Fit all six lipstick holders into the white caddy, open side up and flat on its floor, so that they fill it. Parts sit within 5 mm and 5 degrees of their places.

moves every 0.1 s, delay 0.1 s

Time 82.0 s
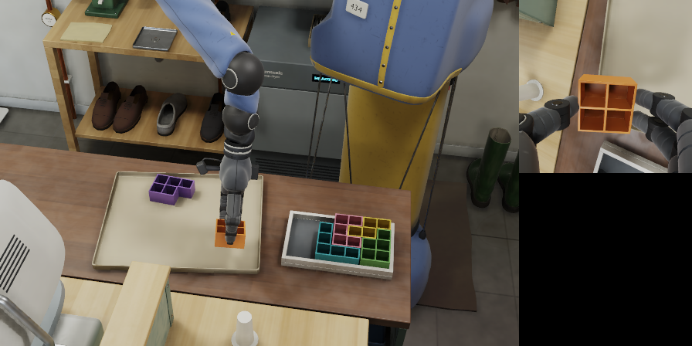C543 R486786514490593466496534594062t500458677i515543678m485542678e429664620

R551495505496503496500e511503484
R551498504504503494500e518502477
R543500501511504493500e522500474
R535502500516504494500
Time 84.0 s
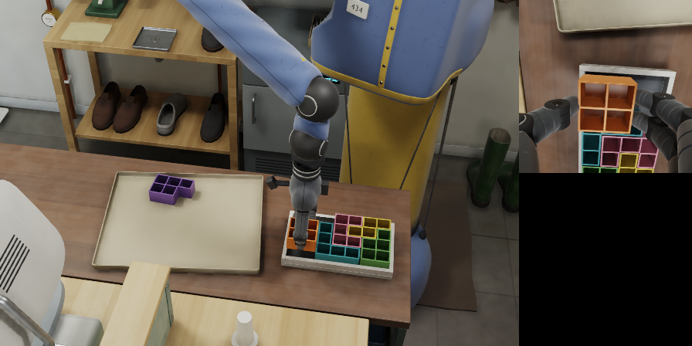C543 R525792517501600501515499599062t500458677i515543678m485542678e454669593

R501502500
R501503500
R502504500
R502504500
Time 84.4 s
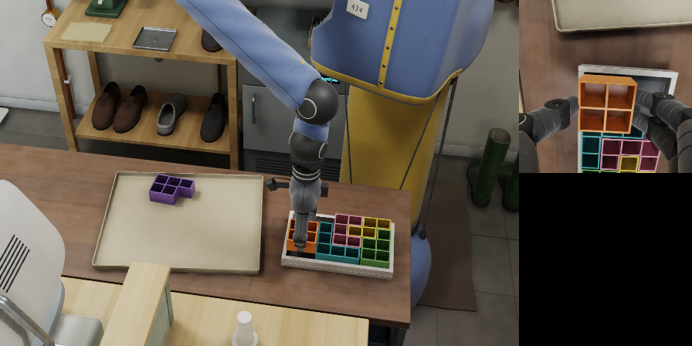C543 R525794517501600501515499599062t500458677i515543678m485542678e454670592

R502505500
R502504500
R502504501
R502504501
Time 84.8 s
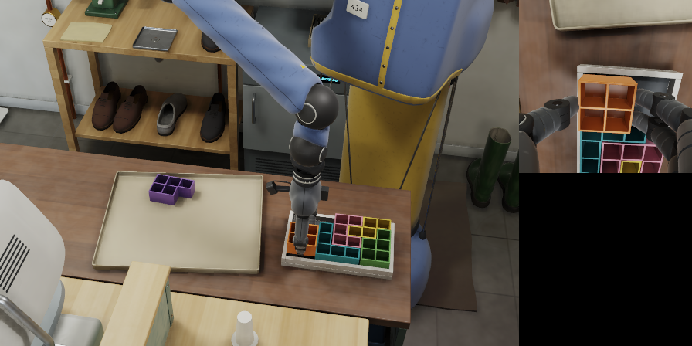C543 R525796517501600501515499599062t500458677i515543678m485542678e454672592

R502505501
R502505500e502501498
R501505500e502502498
R501504500
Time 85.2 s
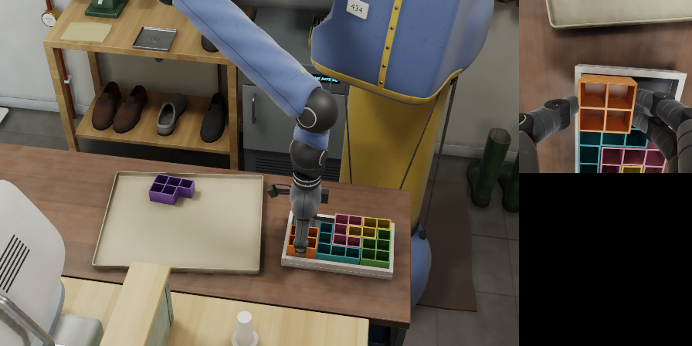C543 R525799517501600501515499599062t500458677i515543678m485542678e455673591

R501504499
R501504499
R501503500
R501502500
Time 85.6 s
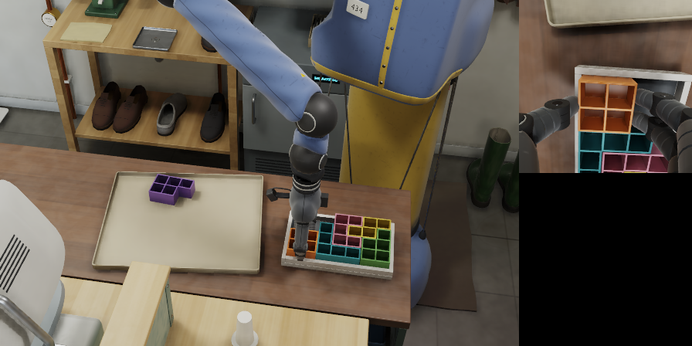C543 R525801517501600501515499599062t500458677i515543678m485542678e455674590

hold
hold
R501499500
hold
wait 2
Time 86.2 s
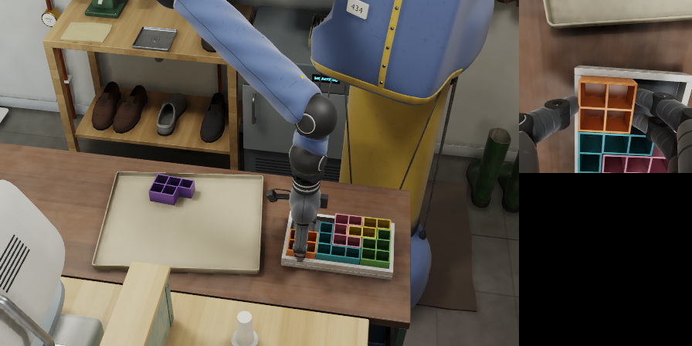C543 R525802517501600501515499599064t500457677i515543678m485543678e455674590

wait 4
Rt500509499i500493499m500493499
Rt500503500i500498500m500498500
Rt500499500i500501500m500501500
Rt500498500i500502500m500502500
Rt500497500i500503500m500503500
Rt500496500i500504500m500504500
hold
Rt500497500i500501500m500501500
hold
R502497501
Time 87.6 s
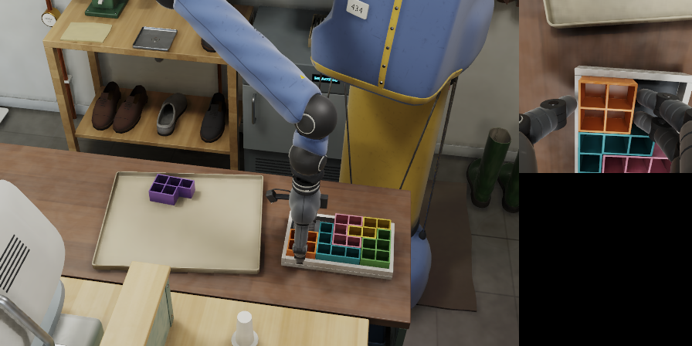C543 R525802517501600501515499599072t500452677i515547678m485547678e455674590

R502495501
R501492500
R501489500
R501487500
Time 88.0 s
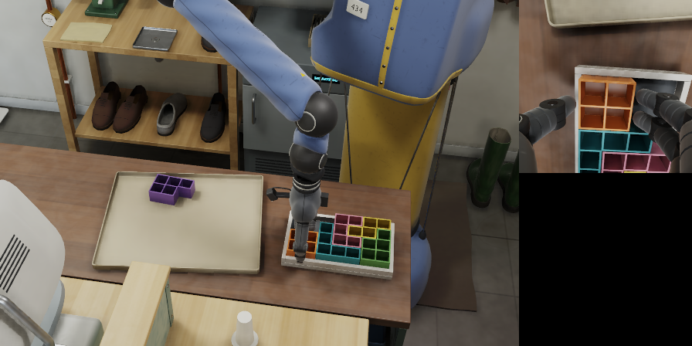C543 R525800517501600501515499599073t500452677i515547678m485547678e455673591

R501487501
R501491501
hold
R502499500
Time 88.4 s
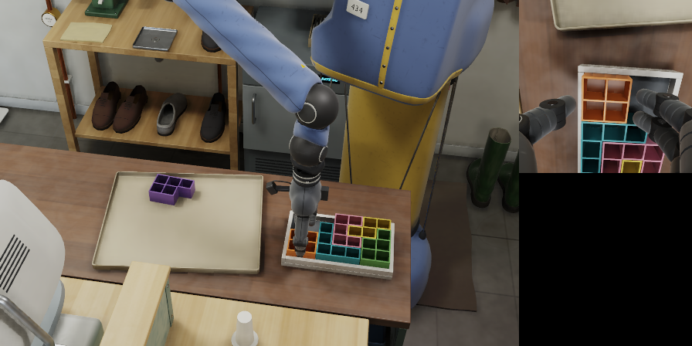C543 R525795517501600500515499599073t500452677i515547678m485547678e455671592

hold
R501498500499500501500t500504500i500496500m500496500
R499493503495500501500t500512500i500488500m500488500
R496488506490501501500t500512500i500488500m500488500
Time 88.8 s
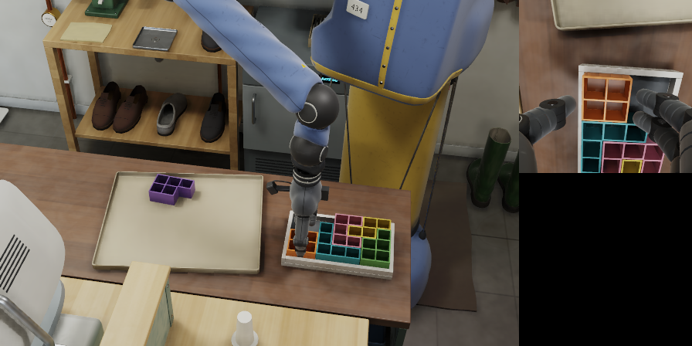C543 R525795517500600500515500599072t500452677i515547678m485546678e455671592

R490486510485501501500t500512500i500488500m500488500
R485486514483501502500t500503499i500497499m500497499
R479487518482501503500t500511497i500491498m500492498
R476488520482501503500t500502500i500498500m500498500e465494539
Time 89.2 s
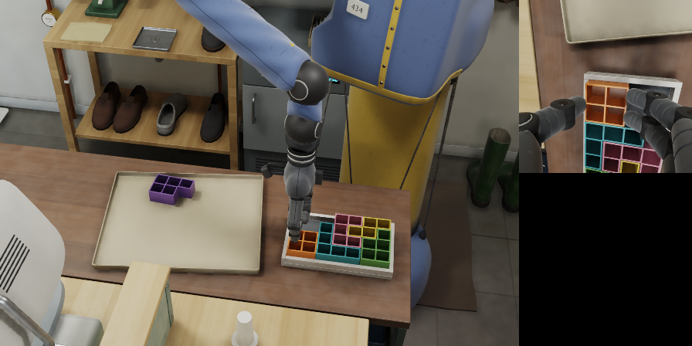C543 R519789521497597477516523596046t500465676i515534678m485534678e440666606

R473491522482501504500t500510498i500492499m500492499e466497540
R471493523482501505500t500499501i500499501m500499501e468502539
R470494523483501506500t500505499i500496499m500496499e470506537
R469495524484502506500t500496502i500502501m500502501e472509536
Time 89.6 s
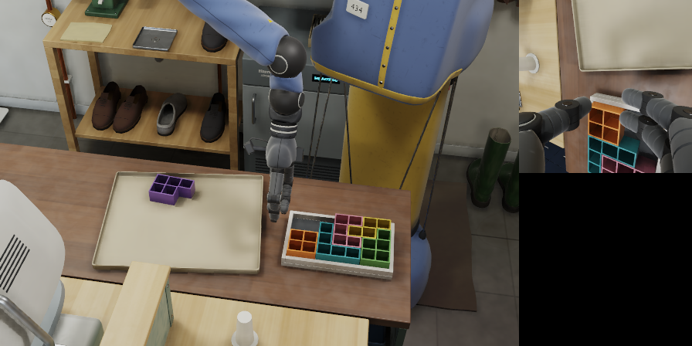C543 R508786528492588454515547587033t500472675i515528677m485528677e430665619

R467497526485502507500t500497501e473511536
R464498527487503508500i500502501m500502501e474512536
R461499528493503507500e476509538
R459500528500503506500e478505540
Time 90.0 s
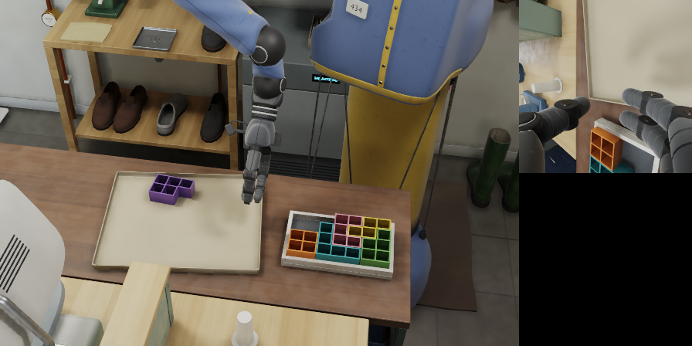C543 R490784540481574435512567573038t500469677i515530678m485530678e416669639

R458501528505503504500e481501542
R459502527510504502500
R464502524514503499500
R467503521517502497500
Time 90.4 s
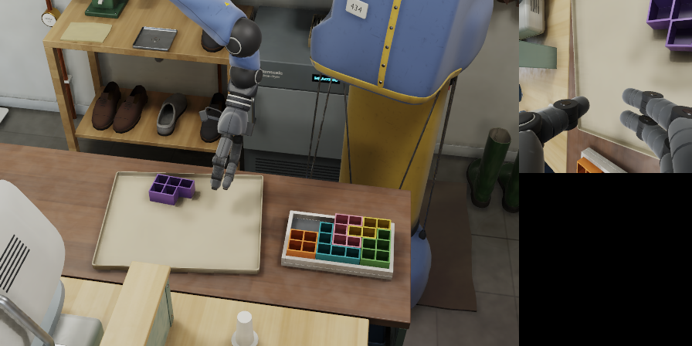C543 R473785551475577441512563577038t500469677i515530678m485530678e411668652

R469504518518502495500e493498526
R470504518518502494500e495497522
R472506517518502493500e495500518
R474507515518501492500e496502511
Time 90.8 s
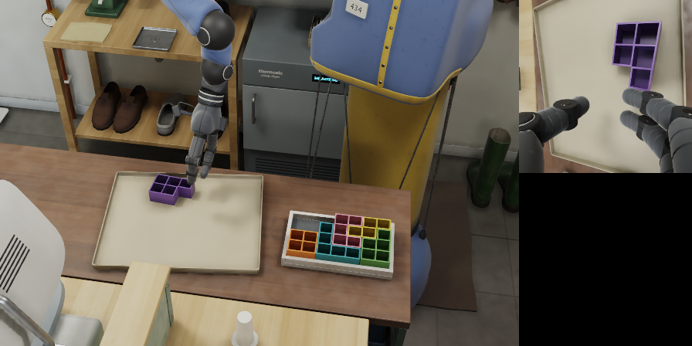C543 R458788560479590463517541590038t500469677i515530678m485530678e407667664

R477507512517501491500
R481508510516501491500
R484511509515501491500
R488511506513501492500
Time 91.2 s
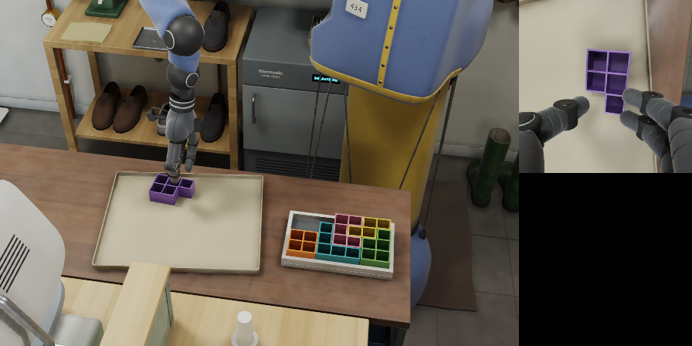C543 R448792567492599487522515596039t500469677i515530678m485530678e406668667

R493509504509501495500
R498506502
R501502501
hold
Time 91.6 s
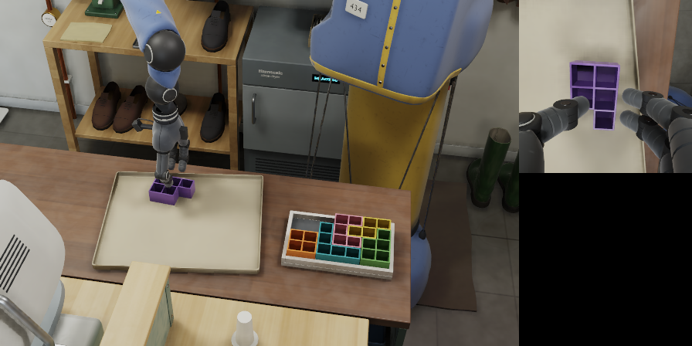C543 R444797569500600500524500597038t500469677i515530678m485530678e406670663

hold
R501500500
R501503499
R501504499500499499500
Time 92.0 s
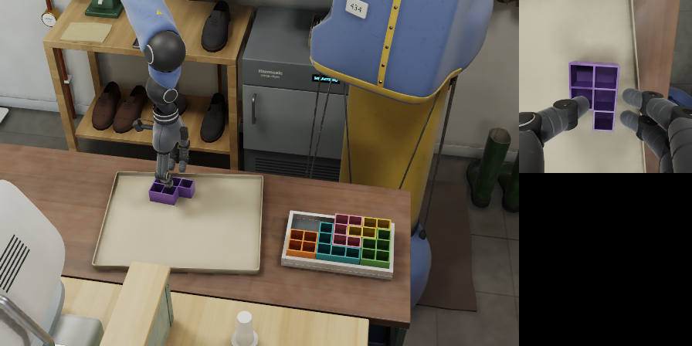C543 R444798569499600500524500597038t500469677i515530678m485530678e406671663

R502504499
R501504500500500500500
R501504500e500502498
R502504500
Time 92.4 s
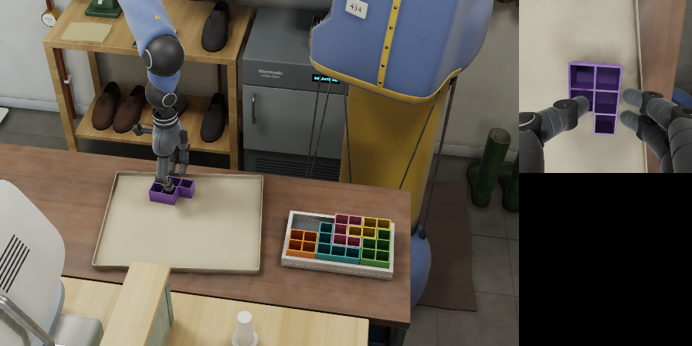C543 R444800568500600500523500597038t500469677i515530678m485530678e406672662

R502504500
R501504501
R501504501
R501503501
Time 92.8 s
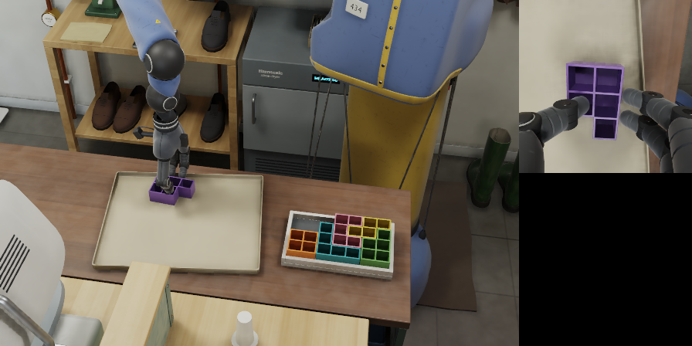C543 R444802568500600500524500597038t500469677i515530678m485530678e406673661

R502502500
hold
hold
R501499501
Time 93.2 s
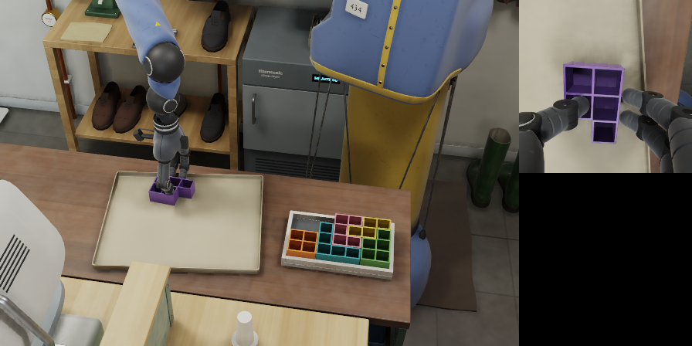C543 R444804568500600500524500597038t500469676i515530678m485530678e406674661

Rt500501500i500499500m500499500
Rt500505500i500495500m500495500
hold
Rt500505500i500495500m500495500
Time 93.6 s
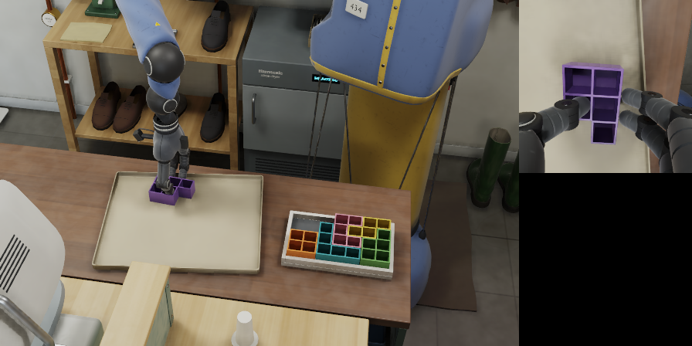C543 R444804568500600500524500597034t500471677i515528678m485528678e406674661

Rt500504499i500497499m500497499
Rt500511496i500491497m500492497
Rt500517493i500487495m500487495
Rt500515494i500488496m500489496
Rt500515495i500487497m500488497
Rt500516495i500487496
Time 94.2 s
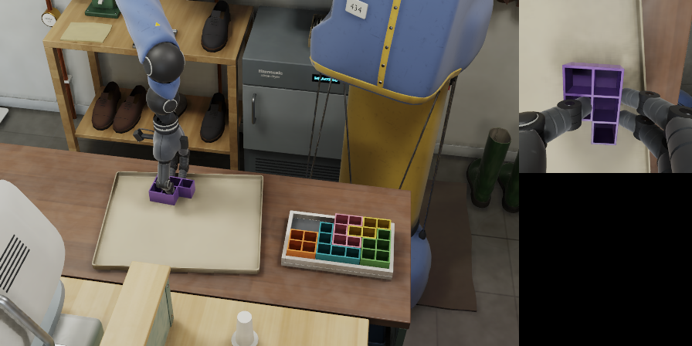C543 R444804568500600500524500597029t500473676i515525678m485525678e406674661

Rm500487496
hold
R502493500
R502486500
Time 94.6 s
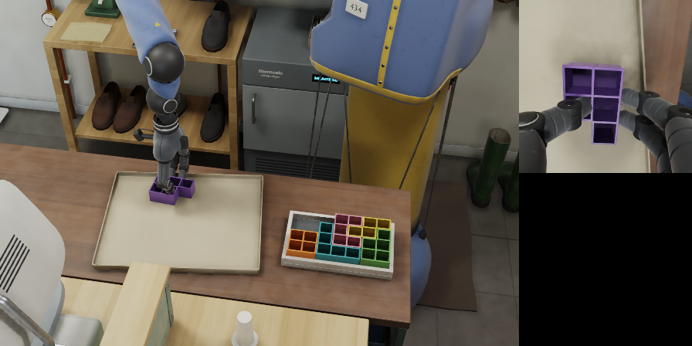C543 R444804568500600500524500597029t500473676i515525678m485525678e406674661

R502480500t500515495i500488496m500488496
R502476500
R509475498497500502500e502488506
R519477495492500506500e502488506
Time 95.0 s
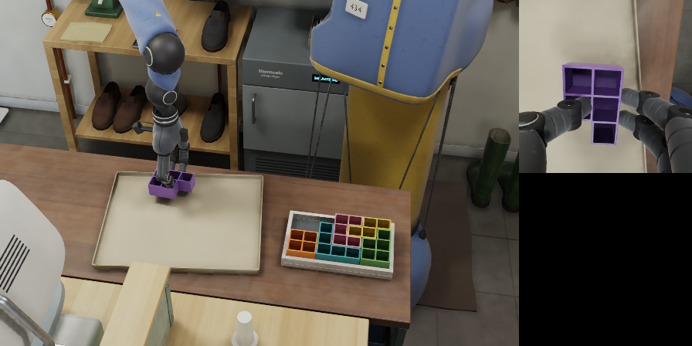C543 R444797568500600500524500597029t500473676i515525678m485525678e406671663

R527481493488499508500e502491504
R533484492485499509500e502494502
R535487491484499509500e502496498
R536489490483499508500e502498494
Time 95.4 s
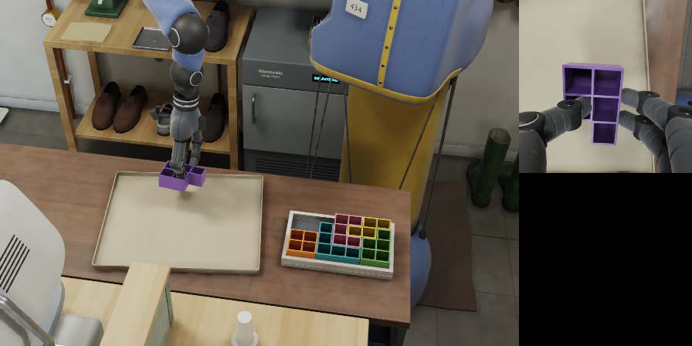C543 R454789565490598483522519596029t500473676i515525678m485525678e408665664

R536491490483499507500e502500490
R537493490483499506500e503502485
R539494489482498505500e505505480
R540494489481498504500e506507476
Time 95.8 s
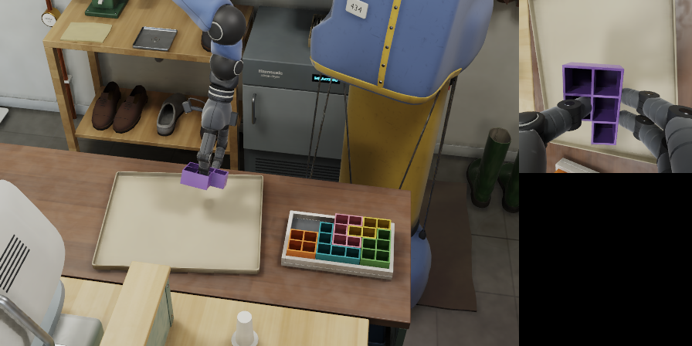C543 R469785560480589459517544588029t500473676i515525678m485525678e410663657

R544494487484498502500e509507469
R548495485488497499500e514505464
R551497483494497496500e517503463
R552497482498497495500e517500465
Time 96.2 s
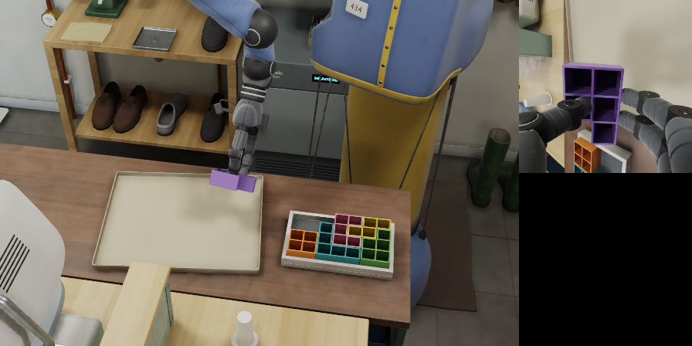C543 R488783553479577439513564576029t500473676i515525678m485525678e417664642

R548499483505497494500e517498470
R543499484512497493500e517495476
R537500486516497493500e516495480
R534501487518498493500e517496479
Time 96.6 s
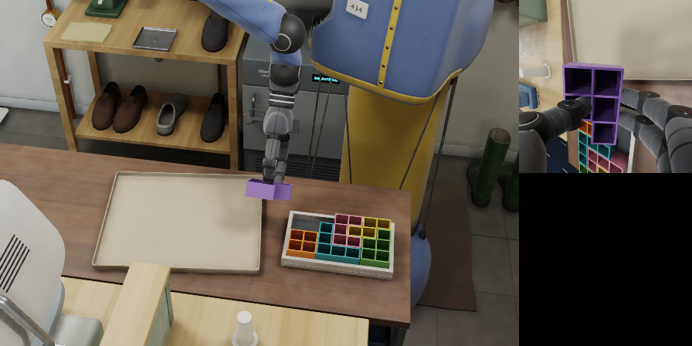C543 R510783545490584446516555582029t500473676i515525678m485525678e430660623

R532502487518498494500
R529503487518498496500
R526504488519499497500
R522505490519499497500
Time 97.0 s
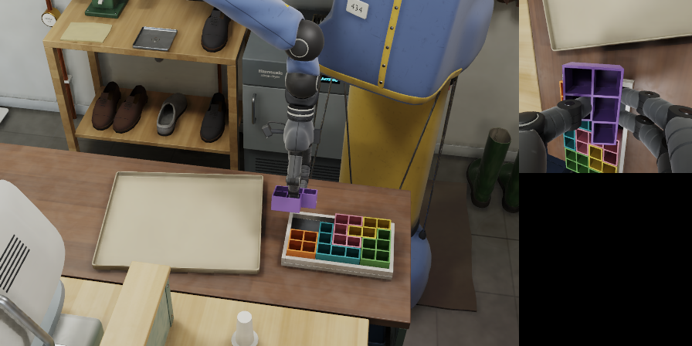C543 R522785541497594467516533593029t500473676i515525678m485525678e437659614

R519506492518499498500
R515508493517499499500
R511508495513499499500e522506478
R507507497506500500500
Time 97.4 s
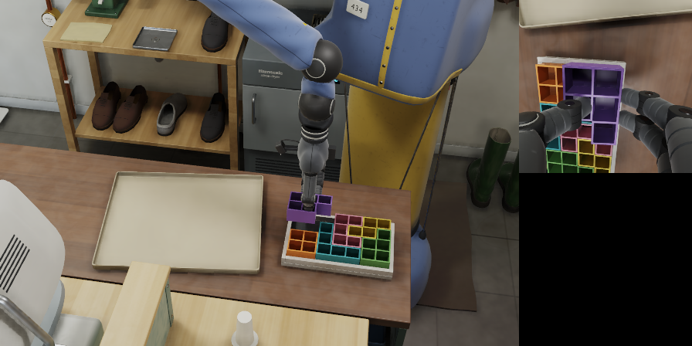C543 R531788538500600495516505599029t500473676i515525678m485525678e448661601

R504504499
R502502501500500500500
hold
hold
